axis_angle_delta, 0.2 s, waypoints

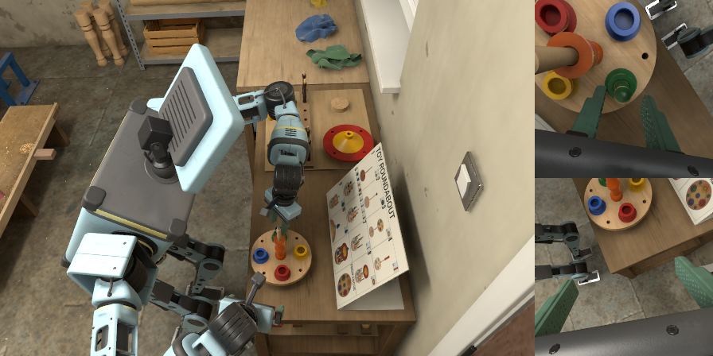R 412 -280 256, 4 54 -84, 100 -9 -1, 110. L 422 26 124, -14 -12 -98, -72 70 1, 40. Base. Camera 550 -625 1190, -14 61 -78, 99 14 -6

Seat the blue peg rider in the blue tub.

left position: 0.1 1.9 1.9; rotation: 0.29 -0.13 -0.95 1.6
base: 0.0 0.0 0.0
